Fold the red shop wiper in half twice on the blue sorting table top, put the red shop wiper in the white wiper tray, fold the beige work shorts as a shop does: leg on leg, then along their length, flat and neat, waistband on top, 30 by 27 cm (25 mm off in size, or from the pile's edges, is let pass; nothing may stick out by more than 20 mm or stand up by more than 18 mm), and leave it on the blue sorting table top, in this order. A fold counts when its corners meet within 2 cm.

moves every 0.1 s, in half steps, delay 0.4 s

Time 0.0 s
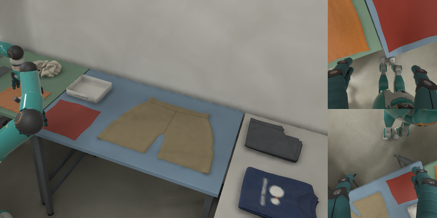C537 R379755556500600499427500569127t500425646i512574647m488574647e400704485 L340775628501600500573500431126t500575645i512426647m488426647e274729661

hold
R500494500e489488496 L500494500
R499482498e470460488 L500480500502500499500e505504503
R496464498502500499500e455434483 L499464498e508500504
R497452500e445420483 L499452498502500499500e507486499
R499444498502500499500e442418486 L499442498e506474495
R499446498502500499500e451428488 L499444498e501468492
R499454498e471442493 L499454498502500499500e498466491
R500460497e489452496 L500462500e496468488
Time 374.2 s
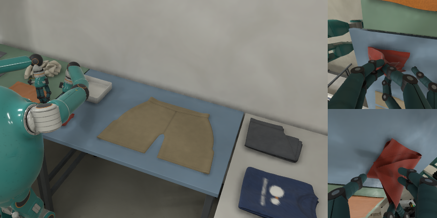C537 R380811653471591472520477405070t500456646i512543647m488542647e419750598 L362800646522593471532521592000t500507646i512496647m488499647e279756638

hold
hold
hold
R501500502 L501502502
R500502504500502500500 L502504506498500501500
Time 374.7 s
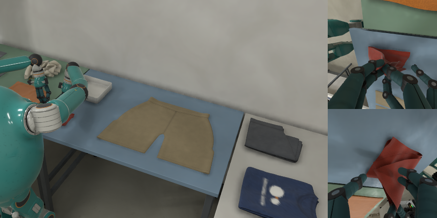C537 R380812652471592472521477405070t500456646i512543647m488542647e418750598 L362800646522593471532521592000t500507646i512496647m488499647e279756638

R498502505500506500500 L504506509496500501500
R498502507500508500500 L503506514496500501500
R498502507500508500500 L504508516494500502500
R498502507500508500500 L504508516494500502500
R498502507500508500500 L506508515496500501500
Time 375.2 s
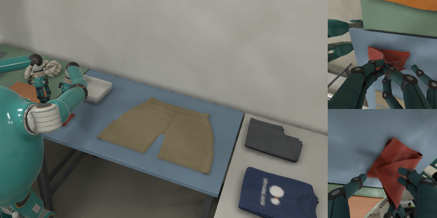C537 R380812653471591472520477405070t500456646i512543647m488542647e418749598 L362800646522593470532522592000t500507646i512496647m488499647e280756638

R498502507502508499500 L506508515496502501500
R498502507502506499500 L504508516494502502500
R498502507500506500500 L503508514494500502500
R498502505500506500500 L504506511
R497502503500504500500 L502504510
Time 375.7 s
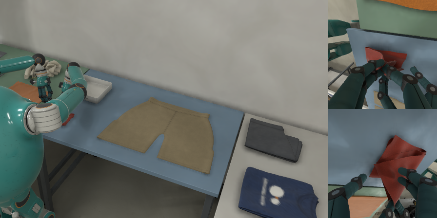C537 R379812655469592475512477403070t500456646i512543647m488542647e417750598 L363803650521592466532527591000t500507646i512496647m488499647e285756638

hold
hold
L500500500498500501500
hold
hold
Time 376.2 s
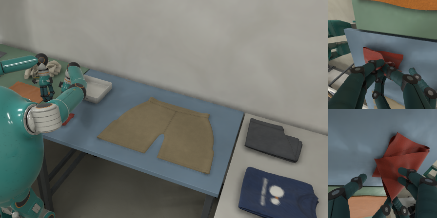C537 R379813656468592476508478403070t500456646i512543647m488542647e416749599 L364804654519591463532530590000t500507646i512496647m488499647e288756638

R502500499498502501500t500496500i500504500m500505500
R501498497t500492500i500508500m500508500
R500498496497502503500
R500498496495504504500
R498498494493506505500
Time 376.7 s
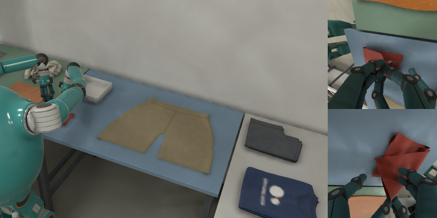C537 R379813656467591476507477403071t500456646i512543647m488543647e416749599 L364804654519590462532531590000t500507646i512496647m488499647e288756638

R495498493491506505500
R496500491489506506500
R495498491489508506500
R492500490489508506500
R492500490489508506500
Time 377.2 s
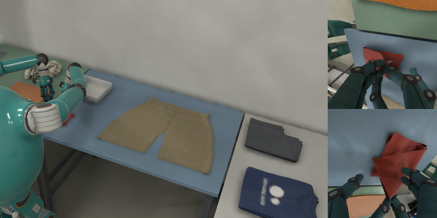C537 R378812655464589473504473404085t500449646i512550647m488550647e415750599 L364804653519590462532531590000t500507646i512496647m488499647e288756638

R490502491489508506500
R486502492491508505500
R482504496492510507500
R476504498492510507500
R475504496492510507500
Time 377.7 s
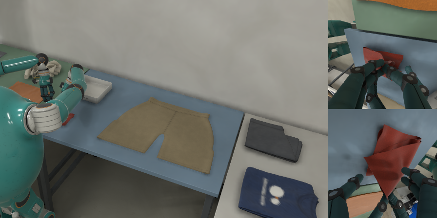C537 R377812652456584468499464407085t500448646i512550647m488550647e413751599 L364804653519590462532531590000t500507646i512496647m488499647e288756638

R478504493491508505500
R481504490493506505500
R484500487
R491502482498500501500
R490502480e531512491
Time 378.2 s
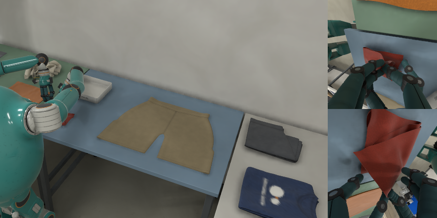C537 R371813651448578465494456410085t500448646i512550647m488550647e408752599 L364804654519590462532531590000t500507646i512496647m488499647e288756638

R490500480497500499500e529510491
R495500481
R495502481496500501500
R498498484
R500500487
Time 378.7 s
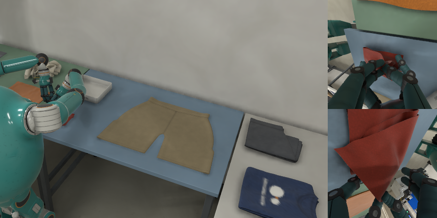C537 R367813647447577464493453412085t500448646i512550647m488550647e416756596 L364804654519590462532531590000t500507646i512496647m488499647e288756638

R501502491
R498500494
hold
R500500500
hold
